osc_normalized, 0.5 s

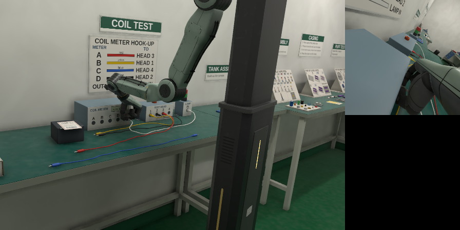R 597 -127 33, 12 -2 -99, -17 -99 0, 0, tips 24 43 128, 26 66 130, 8 54 76, -14 51 68. Base. Camera -566 1073 510, 57 -78 -25, -79 -60 8

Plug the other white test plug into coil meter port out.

[0.049, -0.006, 0.004, 0.000, 0.000, 0.000, 1.00, 0.000, 0.000, 0.000, 0.000, 0.000, 0.000, 0.000, 0.000, 0.000, 0.000, 0.000, 0.000, 0.000, 0.000, 0.000]
